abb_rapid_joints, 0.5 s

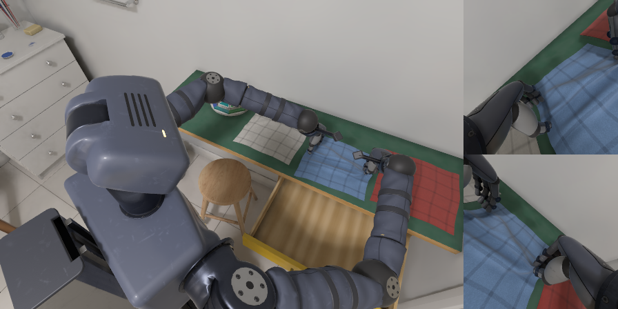R joints 59 31 -49 67 61 -59 -1, 708 -203 865, 3 8 -100, 90 42 6, 0, tips 15 35 124, 21 48 125, 4 46 125, -13 47 122, -28 49 109. L joints 90 7 -108 68 63 -62 84, 663 -9 858, -6 -7 -100, -98 -17 7, 44, tips 15 -17 125, 21 -76 125, 4 -77 125, -13 -77 122, -27 -79 109. Torso joints 651. Base. Camera 39 -277 1643, 38 47 -80, 74 -67 -5
T_ROB_R: MoveAbsJ [58.9,31.4,-49.1,67.5,60.8,-58.7,-1.1], vmax, fine, tool0;
T_ROB_R: g_MoveTo 0.0;
T_ROB_R: Set_thumb [15.2,35.4,124.2];
T_ROB_R: Set_index [21.2,48.1,124.9];
T_ROB_R: Set_middle [3.6,46.0,125.0];
T_ROB_R: Set_ring [-12.5,46.8,121.8];
T_ROB_R: Set_little [-27.9,48.7,109.4];
T_ROB_L: MoveAbsJ [89.9,7.4,-107.9,67.7,62.9,-62.0,83.6], vmax, fine, tool0;
T_ROB_L: g_MoveTo 44.0;
T_ROB_L: Set_thumb [15.1,-17.4,124.7];
T_ROB_L: Set_index [20.6,-76.1,125.3];
T_ROB_L: Set_middle [4.0,-76.6,125.2];
T_ROB_L: Set_ring [-12.9,-76.8,121.6];
T_ROB_L: Set_little [-27.3,-78.6,109.4];
Set_torso [651.1];
Set_base [0.0,0.0,0.0];

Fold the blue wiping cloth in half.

T_ROB_R: MoveAbsJ [58.9,31.4,-49.1,67.4,60.8,-58.7,-1.1], vmax, fine, tool0;
T_ROB_R: Set_thumb [16.2,46.0,121.0];
T_ROB_R: Set_index [20.2,40.9,122.5];
T_ROB_R: Set_middle [4.1,44.0,123.8];
T_ROB_R: Set_ring [-12.5,47.5,121.8];
T_ROB_R: Set_little [-27.9,49.1,109.1];
T_ROB_L: MoveAbsJ [90.2,8.3,-109.3,74.6,56.8,-63.4,91.8], vmax, fine, tool0;
T_ROB_L: g_MoveTo 37.0;
T_ROB_L: Set_thumb [15.2,-23.2,123.5];
T_ROB_L: Set_index [20.6,-74.1,125.3];
T_ROB_L: Set_middle [4.0,-74.6,125.2];
T_ROB_L: Set_ring [-12.9,-74.8,121.6];
T_ROB_L: Set_little [-27.3,-76.6,109.4];
